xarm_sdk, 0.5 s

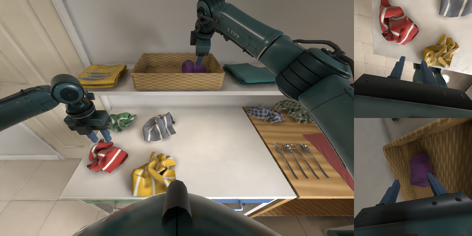R 714 -96 1258, 63 -1 -77, -77 1 -63, 69. L 399 278 1060, 1 0 -100, 1 -100 0, 40. Base. Head 0 43. Camera 112 0 1433, 73 0 -68, 0 -100 0
right.set_servo_cartesian([714.4, -95.9, 1258.0, -140.7, -0.1, -90.5])
right.set_gripper_position(531)
left.set_servo_cartesian([399.2, 278.3, 1060.3, 179.9, -0.5, 0.8])
left.set_gripper_position(306)
base.move(0.0, 0.0, 0.0)
head.move(0.0, 43.0)

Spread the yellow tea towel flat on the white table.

right.set_servo_cartesian([710.5, -95.8, 1262.9, -140.9, -0.1, -90.6])
left.set_servo_cartesian([399.3, 278.3, 1060.3, 179.9, -0.5, 0.8])
base.move(0.0, -0.2, 0.0)
head.move(0.1, 42.8)
